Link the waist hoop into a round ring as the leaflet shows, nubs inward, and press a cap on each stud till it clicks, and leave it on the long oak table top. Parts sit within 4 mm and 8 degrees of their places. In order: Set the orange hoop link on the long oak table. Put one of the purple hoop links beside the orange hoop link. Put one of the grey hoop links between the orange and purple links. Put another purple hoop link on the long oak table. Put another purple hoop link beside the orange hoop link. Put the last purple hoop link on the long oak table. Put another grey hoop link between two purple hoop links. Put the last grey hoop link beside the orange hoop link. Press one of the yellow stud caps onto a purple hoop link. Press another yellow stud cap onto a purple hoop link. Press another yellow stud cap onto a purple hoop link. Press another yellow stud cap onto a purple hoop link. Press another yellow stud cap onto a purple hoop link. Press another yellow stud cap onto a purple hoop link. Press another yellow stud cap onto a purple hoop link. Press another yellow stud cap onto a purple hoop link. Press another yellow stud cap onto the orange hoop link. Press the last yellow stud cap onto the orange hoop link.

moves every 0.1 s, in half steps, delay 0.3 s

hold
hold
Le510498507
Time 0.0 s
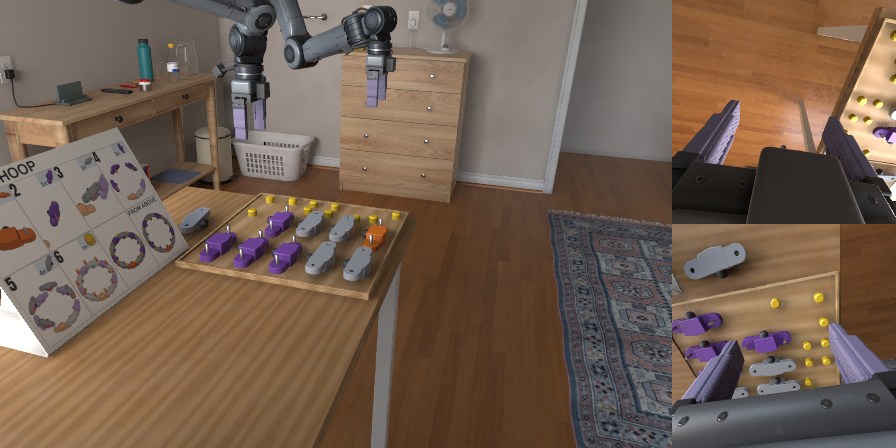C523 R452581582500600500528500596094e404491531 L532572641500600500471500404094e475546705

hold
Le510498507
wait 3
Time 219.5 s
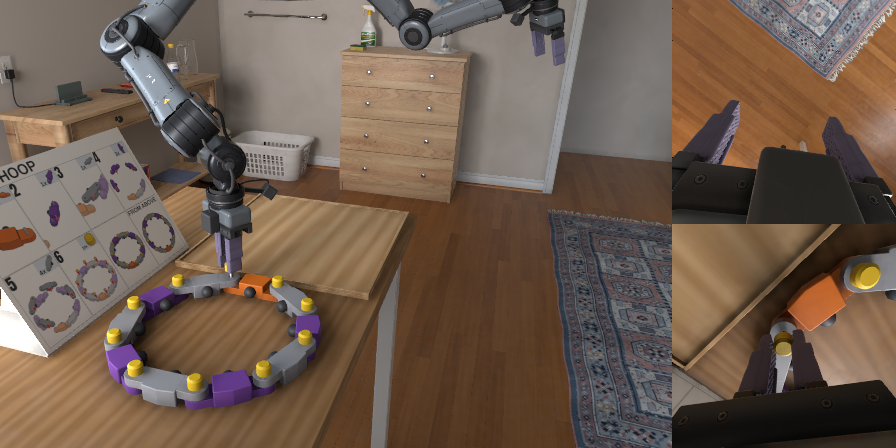C523 R454622487500600500568500426021e403526534 L650540647531594517519511402094e562525680

hold
R501506499
R501508499
R500510500e506510508
R499512501e507514513
R500512503e507512510
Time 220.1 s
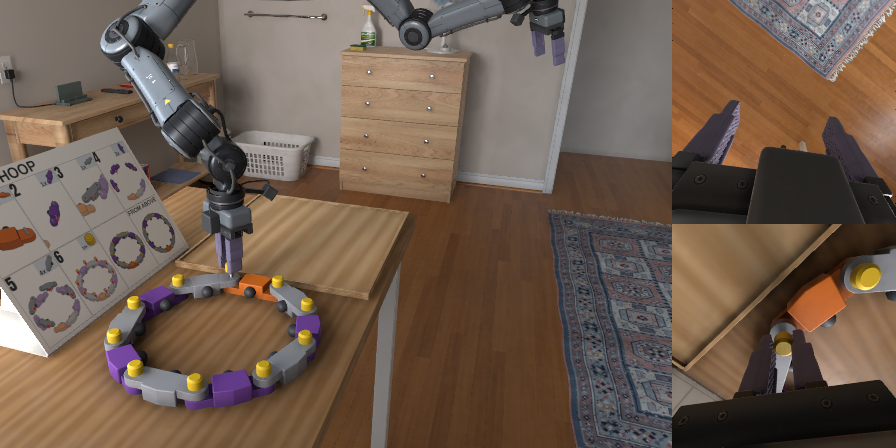C523 R454623487500600500568500426021e403526534 L650540647531594517519511402094e562525680

R500510500e504508507
R500510497e506508506
R500512500e506508506
hold
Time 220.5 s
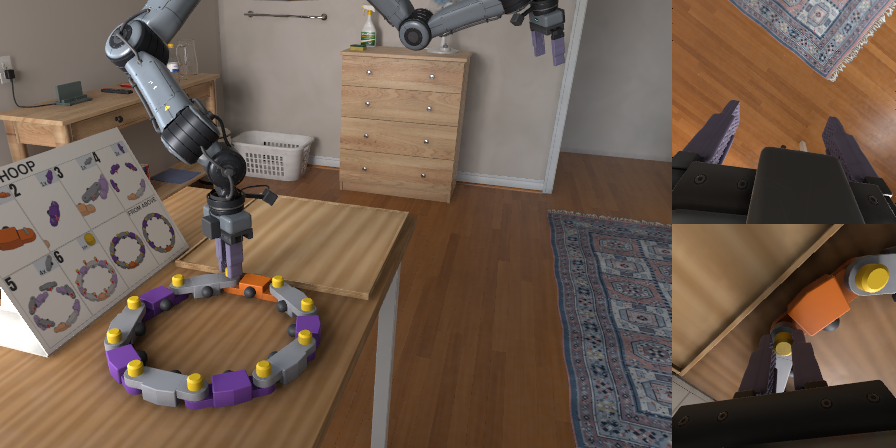C523 R454626487500600500568500426021e405529536 L650540647531594517519511402094e562525680

R501500501
hold
hold
R500500500
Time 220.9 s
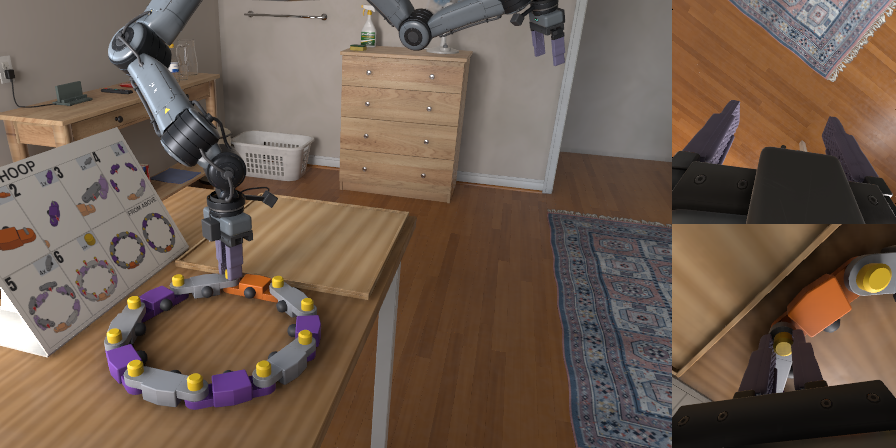C523 R454626486500600500568500426021e405529537 L650540647531594517518511402094e562525680

hold
hold
hold
R500500500500500500535
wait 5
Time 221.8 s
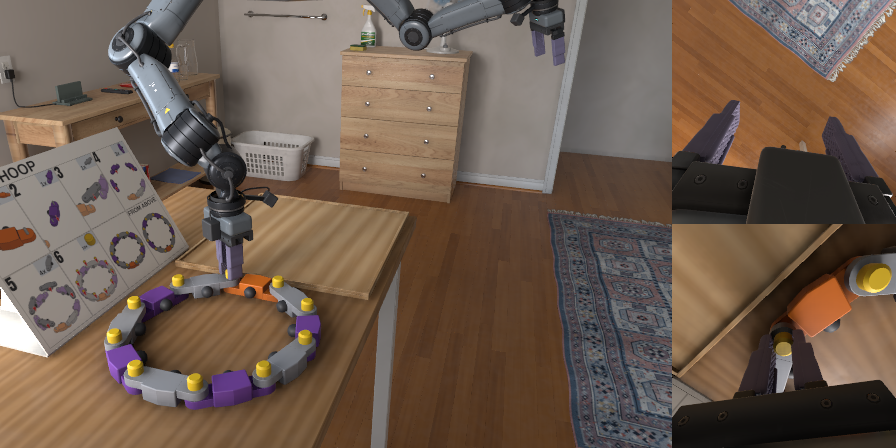C523 R454626487500600500568500426021e405530537 L650540647531594517519511402094e562525680

hold
hold
hold
hold
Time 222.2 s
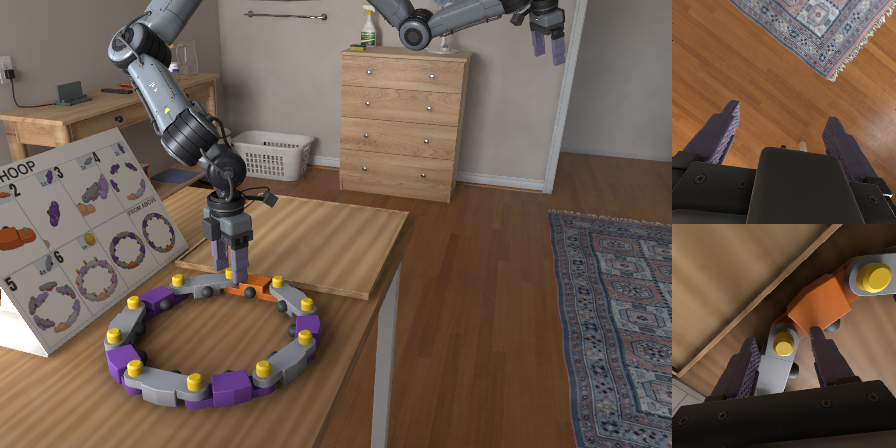C523 R454626487500600500568500426056e405529537 L650540647531594517519511402094e562525680

R500498500 L500496500
R500488500e500486500 L500486500e500486500
R499472499e500470500 L500472500e500470500
R500460497e500460500 L500460500e500460500
R500452500e497458500 L500452500e501458499
R501452501e497458500 L500452500e503458500
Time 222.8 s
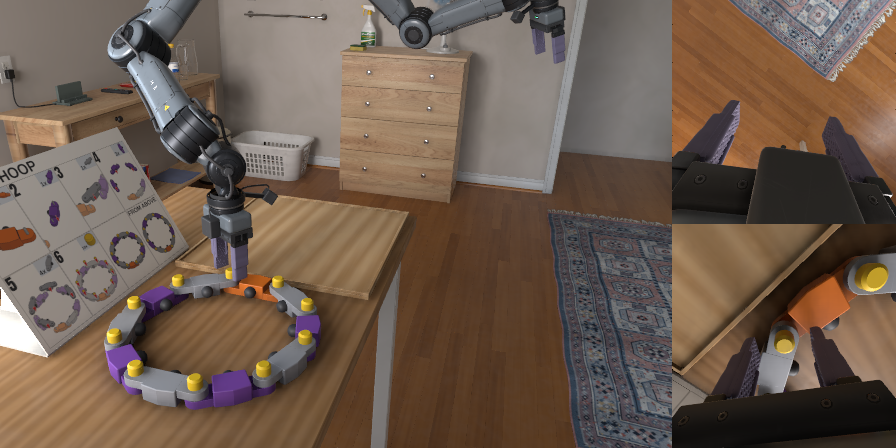C523 R454623487500600500568500426056e405526537 L650537647531594517518511402094e563522680

R500458500e500460500 L500458500e500460500
R500458500e500460500 L500460500e500458500
R500460500e500460500 L500460500e500458500
R500460500e500460500 L500458500e500458500
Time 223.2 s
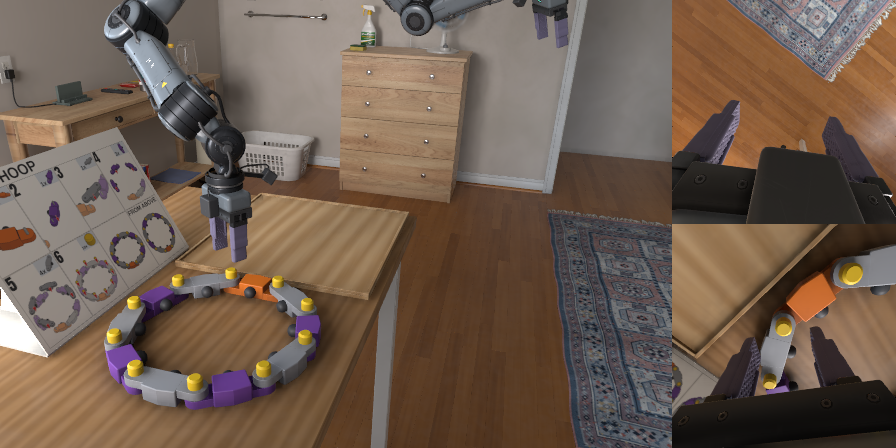C523 R454614487500600500568500426056e405519537 L650528647531594517518511402094e563515680

R499460501e500460500 L500460500e500460500
R500462500e500460500 L500462500e500462500
R500460500e500460500 L500462500e500460500
R500460500e500460500 L500462500e500460500
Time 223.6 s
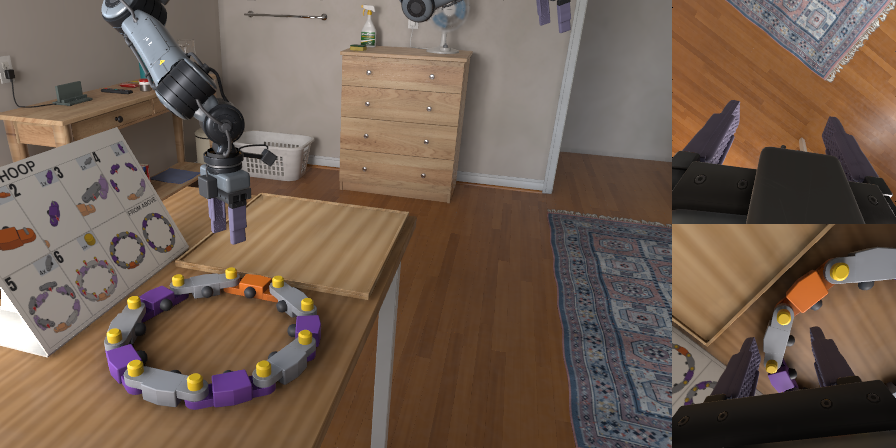C523 R454604487500600500568500426056e405510537 L650518647531594517519511402094e563506680

R500470500e501462501 L500468500e497464500
R500484500e503472500 L500482500e494474500
R500494500
hold
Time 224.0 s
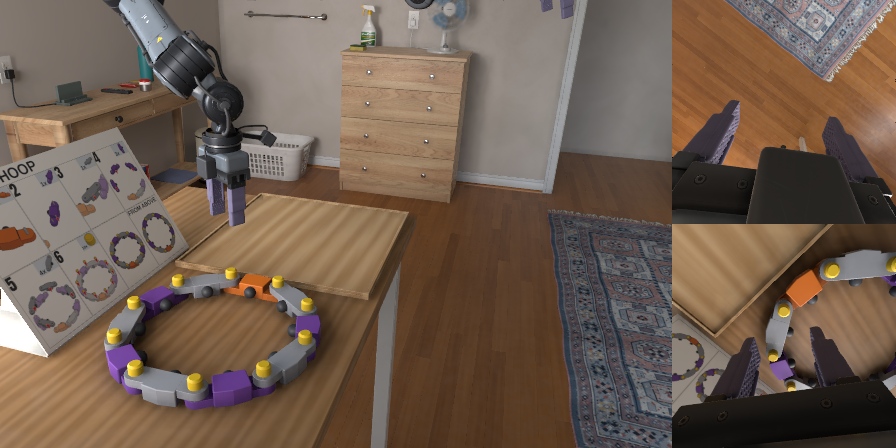C523 R454595487500600500568500426056e405499537 L650509647531594517519511402094e563495680

hold
hold
hold
R501526501500500500478
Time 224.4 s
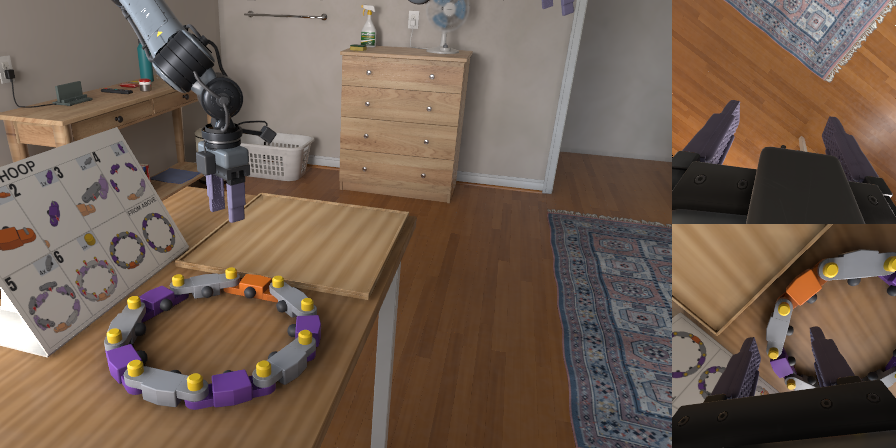C523 R454594487500600500568500426056e405498537 L650509647531594517519511402094e562494680

R501556501
R503576503
R500584500
R500584500
R500576500
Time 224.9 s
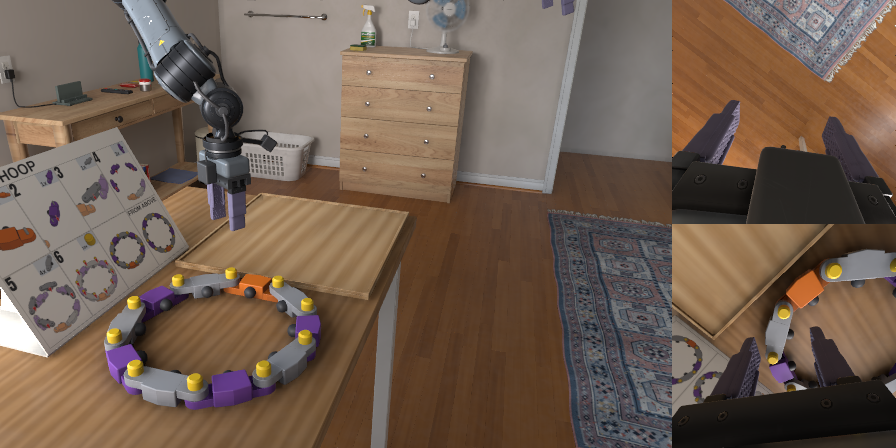C523 R454603487500600501568501426056e409500536 L650509647531594517519511402094e562494680

R500560500
R500542500
R499526499
R500514500
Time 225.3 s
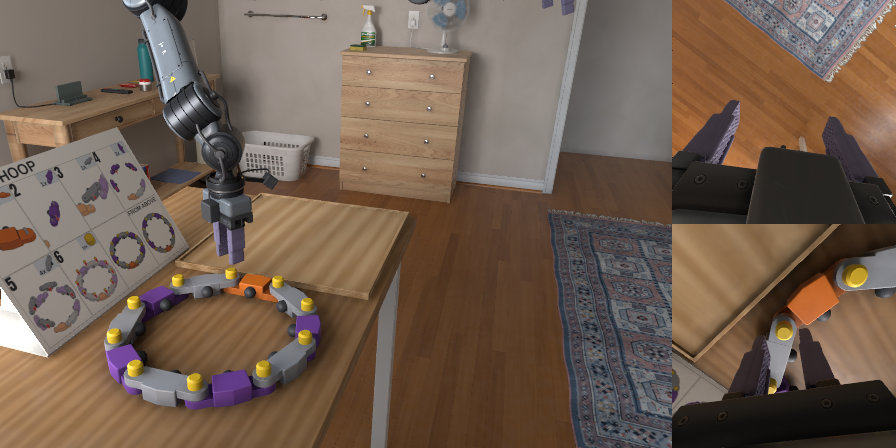C523 R454619487500600501568501426034e417504535 L650509647531594517519511402094e562494680

hold
hold
R500500500
hold
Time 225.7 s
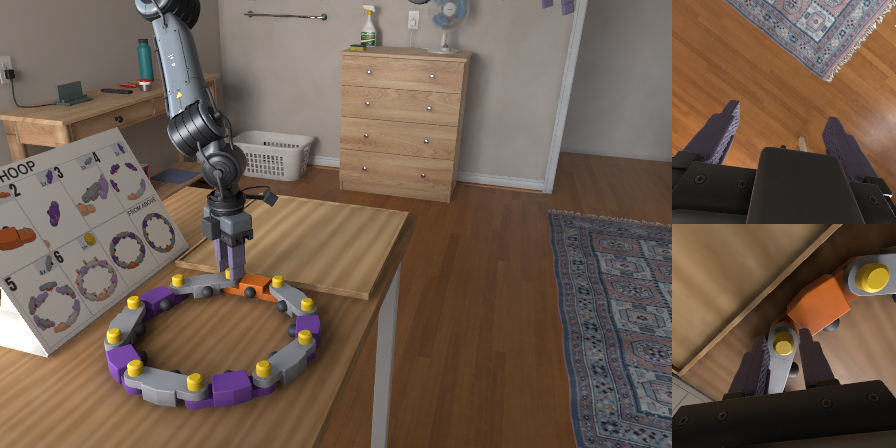C523 R454626487500600500568500426034e422506534 L650509647531594517519511402094e562494680

R500500500500500500479
hold
hold
hold
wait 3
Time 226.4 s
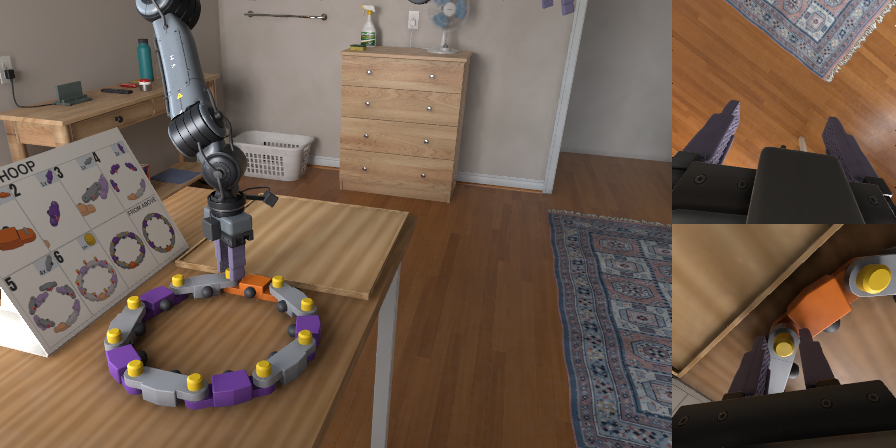C523 R454626487500600500568500426028e422506535 L650509647531594517519511402094e562494680

hold
R499500499
hold
hold
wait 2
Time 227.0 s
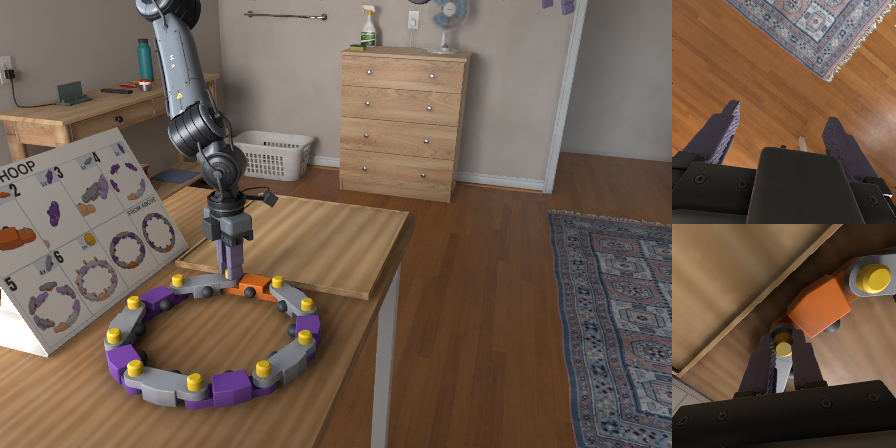C523 R454626487500600500568500426021e422506534 L650509647531594517519511402094e562494680

hold
R501500499
R501500499500498500500
hold
R500500500
R500500500500500500513
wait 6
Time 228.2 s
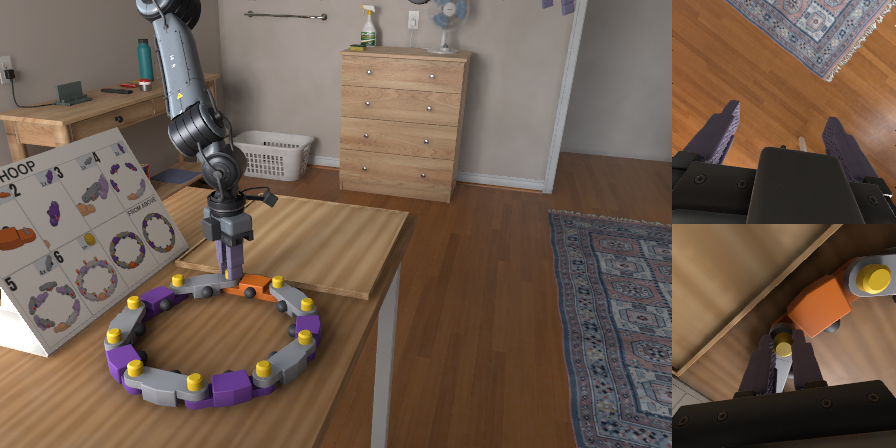C523 R454626486500600500568500427021e422506534 L650509647531594517519511402094e562494680

hold
R500498500
R500486500
R500470500500500500534
R499446499e458482504
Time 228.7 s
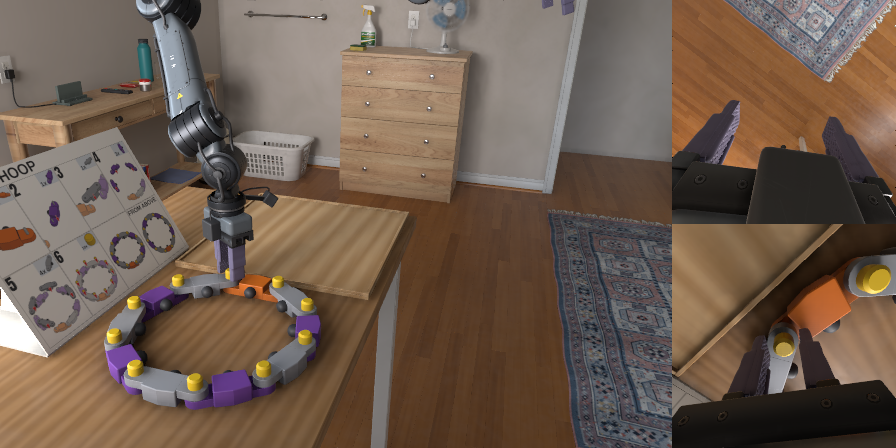C523 R454626486500600500568500427034e422506534 L650509647531594517519511402094e562494680

R499424499e446476504
R499408499e446474507
R500404503e455476506
R500416500e466480503
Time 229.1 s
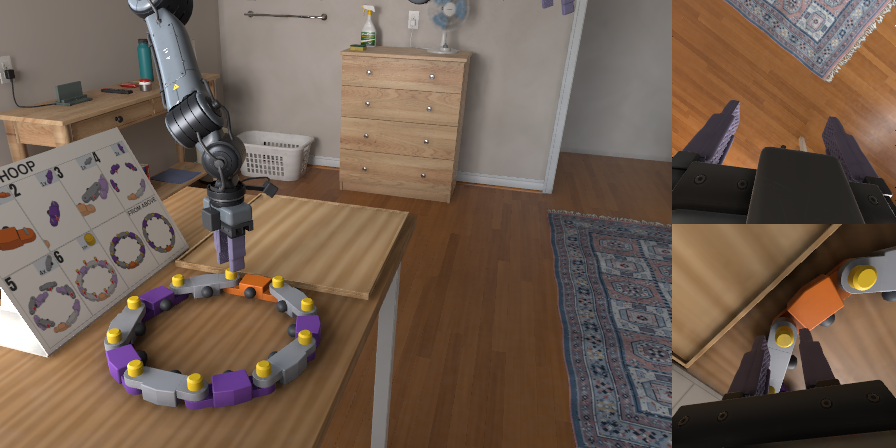C523 R454619487500600500568500427034e417504535 L650509647531594517519511402094e562494680

R501436499e480486500
R500464500
hold
hold
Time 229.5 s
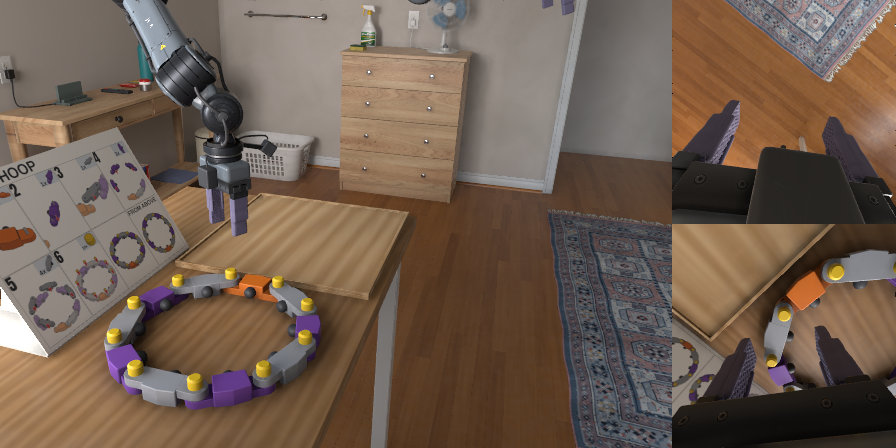C523 R454599487500600500568500427068e406499537 L650509647531594517518511402094e562494680

hold
hold
hold
hold
